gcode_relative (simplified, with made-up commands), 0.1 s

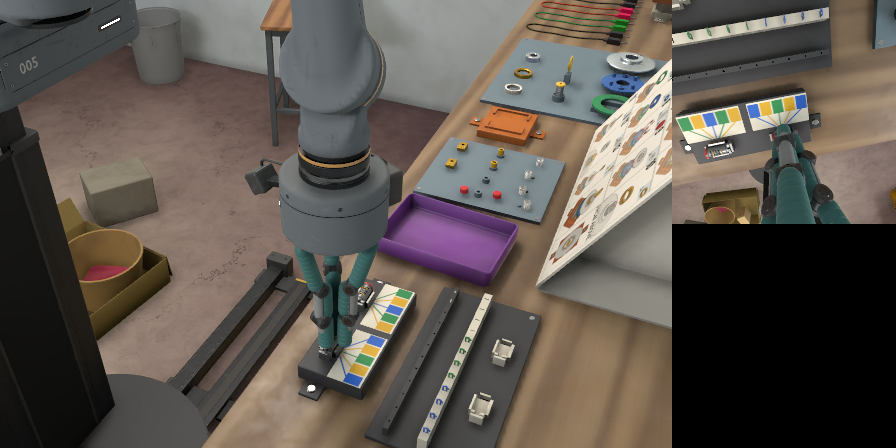R 522 -37 848, 1 -2 -100, 54 -84 2, 7. Camera 760 -522 1391, -35 72 -60, 90 43 -1

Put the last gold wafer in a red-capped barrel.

G91 G1 X1.8 Y0.9 Z3.0 A0.0 B0.0 C0.0 S8.3
